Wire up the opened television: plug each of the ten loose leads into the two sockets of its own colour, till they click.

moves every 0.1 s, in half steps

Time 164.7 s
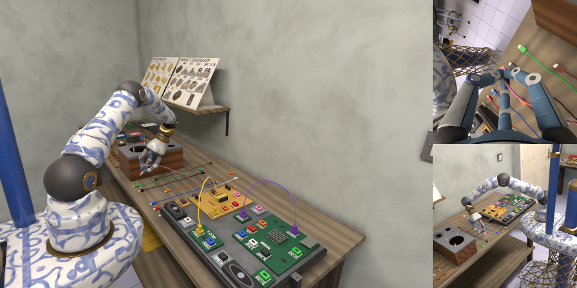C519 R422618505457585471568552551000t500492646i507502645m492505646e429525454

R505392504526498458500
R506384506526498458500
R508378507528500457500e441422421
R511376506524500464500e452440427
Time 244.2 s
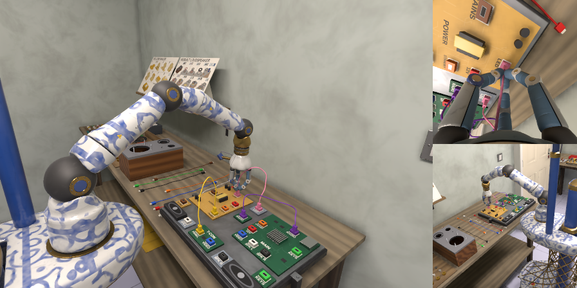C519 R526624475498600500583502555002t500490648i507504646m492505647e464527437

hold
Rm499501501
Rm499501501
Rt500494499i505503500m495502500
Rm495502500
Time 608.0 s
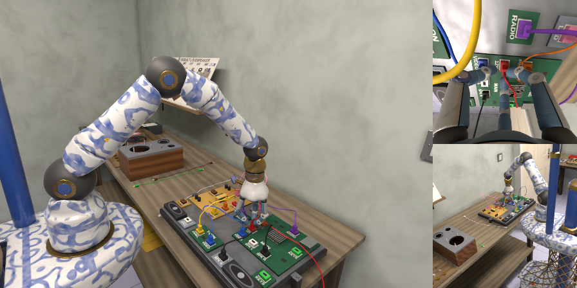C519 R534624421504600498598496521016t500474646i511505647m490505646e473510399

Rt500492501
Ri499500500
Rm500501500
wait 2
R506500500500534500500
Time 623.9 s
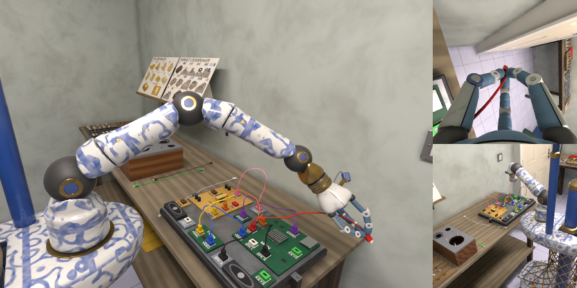C519 R599604387566568469494463407001t500491647i509505648m494504646e483531415

R467458543497496508500
R463450548495492513500
R461440554493486519500
R459432562491480524500
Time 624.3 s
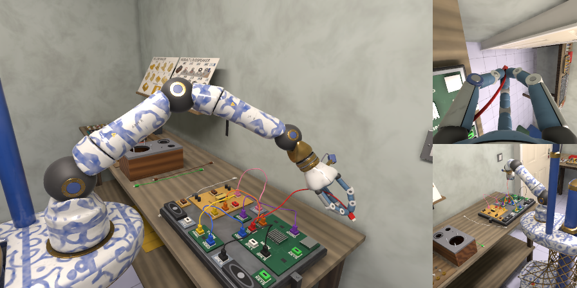C519 R592595396563571470501460408001t500491647i509505648m494504646e475522418

R453428566489474530500
R446426572488468532500
R437432573490466535500
R430438577490464535500
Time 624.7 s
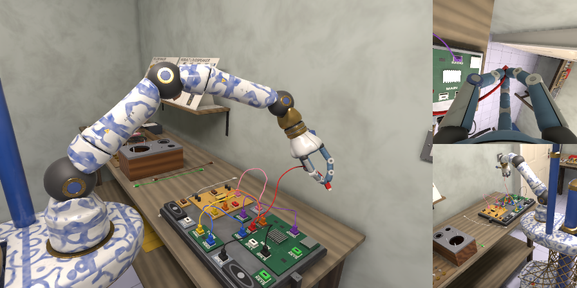C519 R579578413550583477534456417001t500491647i509505648m494504646e468512416

R425444577491462535500
R421452576494462534500
R418460574497462533500
R416466578497460533500
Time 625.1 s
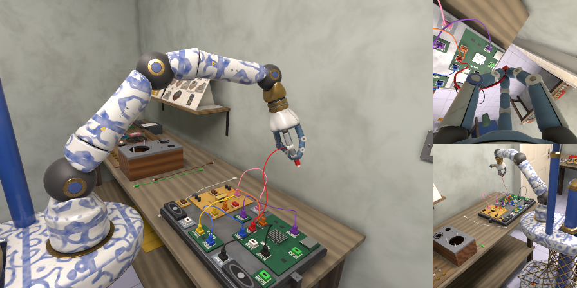C519 R561568430535592484565464433001t500491647i509505648m494504646e462507415

R414480579499460532500
R414496579502460530500
R412512579504458529500
R414526577504458529500
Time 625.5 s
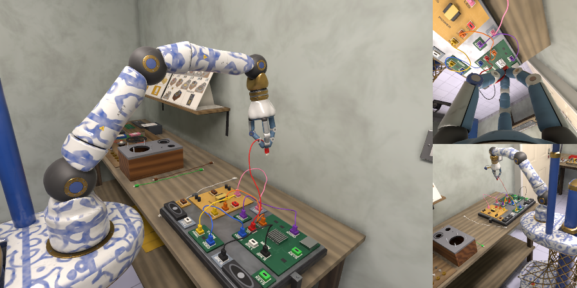C519 R541567447518598492588481458001t500491647i509505648m494504646e457504416

R421540571506460525500
R428554563507466522500
R444566548507476517500
R462574533504484512500
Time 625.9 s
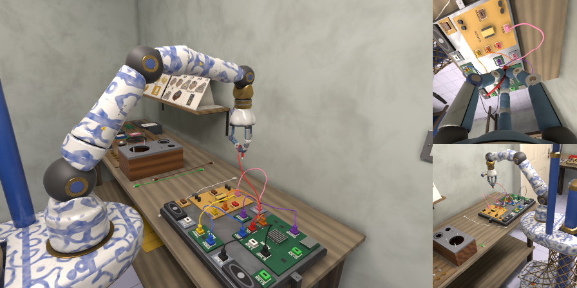C519 R525578460503600498598497481001t500491647i509505648m494504646e456504418

R479576518504490506500
R488570509503496503500
R495560502
R500552500
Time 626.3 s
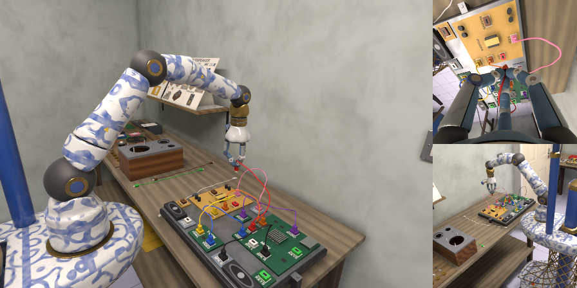C519 R522594463500600500599500485001t500491647i509505648m494504646e457506420

R501540498
R498530499
R500516500
hold
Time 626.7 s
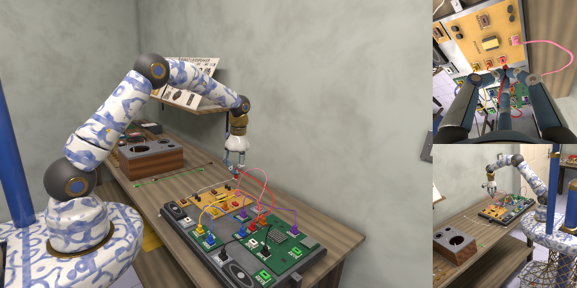C519 R522600463500600500599500485001t500491647i509505648m494504646e459508421

hold
hold
R498518495500510500500
R495538490500524500500
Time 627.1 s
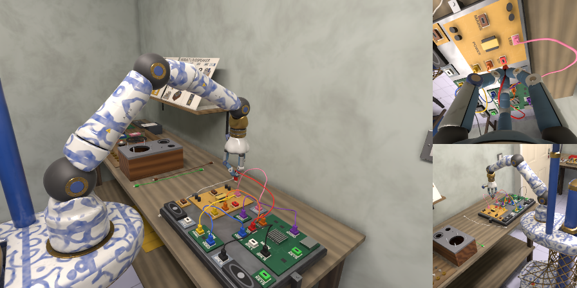C519 R522603462500600500598500479001t500491647i509505648m494504646e459508421

R494550487500538500500
R495554483500546500500
R500542477500538500500
R503526474500524500500
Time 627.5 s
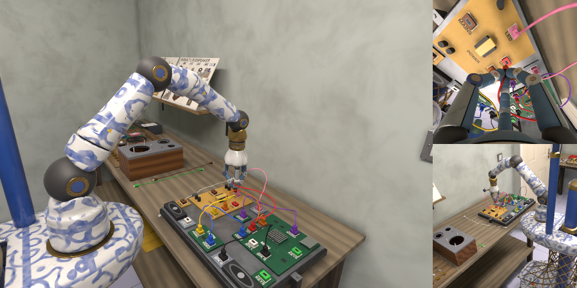C519 R521613458500600500588500452001t500491647i509505648m494504646e460510423

R502512484501512498500
hold
R500498500500500500500
hold
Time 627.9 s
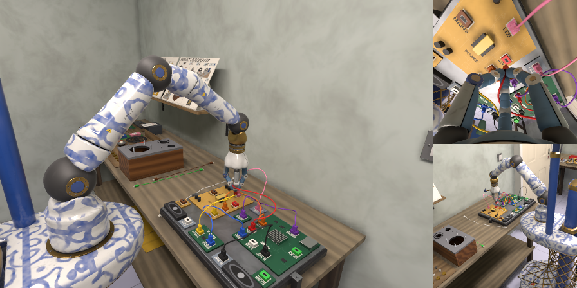C519 R521614456500600500586500450001t500491647i509505648m494504646e460510423

hold
R501510503500496500500
R500520506500492500500
R500522506500492500500
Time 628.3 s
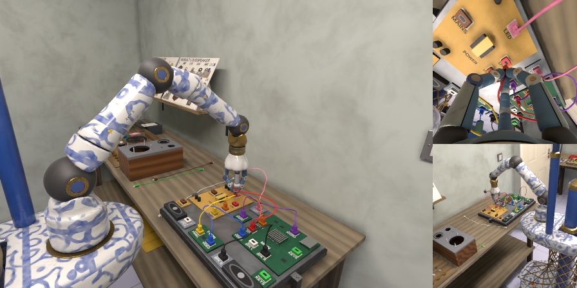C519 R521617457500600500588500453001t500491647i509505648m494504646e461511423

R499520502500494500500
R501518498500496500500
R501514498
hold
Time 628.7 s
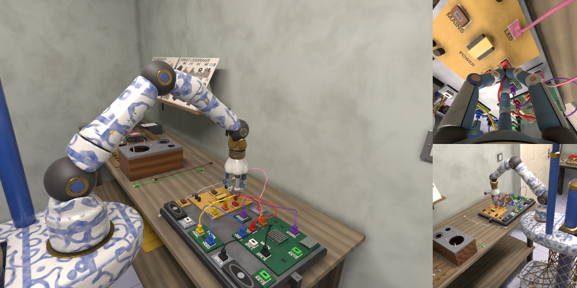C519 R522621457500600500589500455001t500491647i509505648m494504646e462513424

hold
hold
R501500498
R501500498500498500500
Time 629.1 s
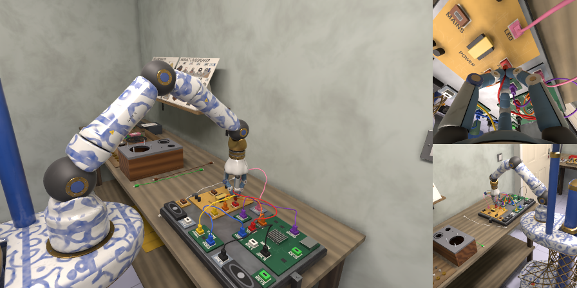C519 R522621457500600500589500455001t500491647i509505648m494504646e462513424

R499502497500494500500
R499504497500492500500
R501504498
R501504496
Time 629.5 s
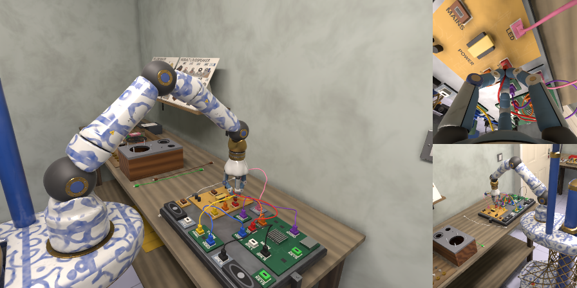C519 R522621457500600500591500459001t500491647i509505648m494504646e463513424

hold
R501502498
R501504498
hold
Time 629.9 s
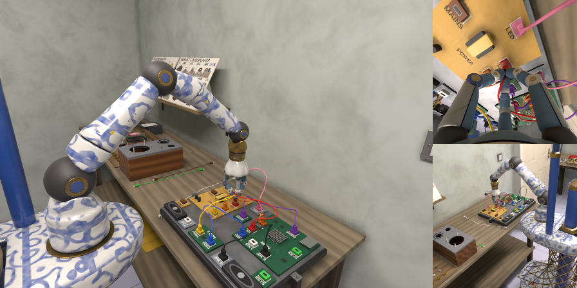C519 R522622456500600500591500459001t500491647i509505648m494504646e463513424

R500504500
R502504501501500503500
R504504501501500504500
hold
